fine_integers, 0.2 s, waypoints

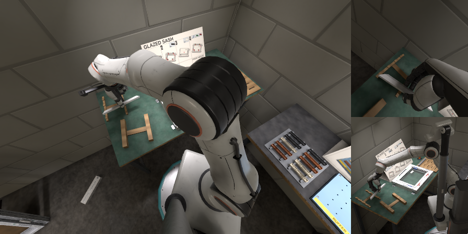R 302 607 103, -12 -16 -98, 60 77 -20, 18, tips 21 48 176, 33 87 178, 9 86 178, -14 59 80, -31 59 73. Base. Camera 2 180 698, 46 15 -87, 32 -95 0
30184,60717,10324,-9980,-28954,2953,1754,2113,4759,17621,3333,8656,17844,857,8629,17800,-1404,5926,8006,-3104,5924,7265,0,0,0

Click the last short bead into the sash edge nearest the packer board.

40334,46192,10324,-2631,-30653,4805,331,2317,6235,17176,3208,7961,17607,820,7869,17504,-1497,6166,7878,-3045,5906,7268,-21,5,3
